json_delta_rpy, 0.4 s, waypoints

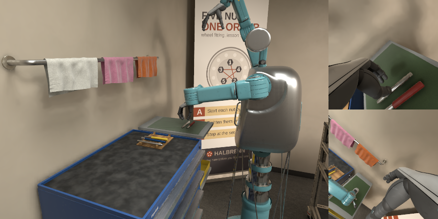R 338 -78 1595, 0 0 -100, 100 0 0, 96, tips 15 -12 123, 21 106 124, 4 106 125. L 496 -49 1016, 0 -1 -100, -100 -4 0, 20, tips 15 -29 124, 21 -64 125, 4 -65 125. Base. Camera -27 1288 1439, 44 -86 -24, -89 -46 -1

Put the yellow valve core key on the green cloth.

{"right": {"position": {"x": -0.3, "y": -0.9, "z": 0.9}}, "left": {"position": {"x": 8.7, "y": 26.9, "z": 20.0}, "rotation": {"roll": 0.0, "pitch": -0.1, "yaw": -7.1}, "thumb": {"thumb_x": -0.6, "thumb_y": 0.0, "thumb_z": 0.1}, "index": {"index_x": 0.0, "index_y": -0.1, "index_z": 0.0}, "middle": {"middle_x": 0.0, "middle_y": -0.2, "middle_z": 0.1}}, "base": {"forward": -0.2, "left": 0.2, "turn_left": 0.0}}
